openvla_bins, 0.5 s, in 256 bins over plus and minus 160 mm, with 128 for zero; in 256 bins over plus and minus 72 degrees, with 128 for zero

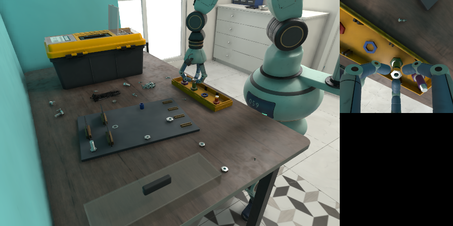R 109 -141 985, 2 85 52, -59 -41 69, 26, tips 0 -21 133, 18 11 133, -18 10 132. Base. Camera 453, -1 -85 -53

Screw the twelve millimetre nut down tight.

128 128 128 126 38 72 47 128 128 128 128 128 128 128 129 128 128 128 128
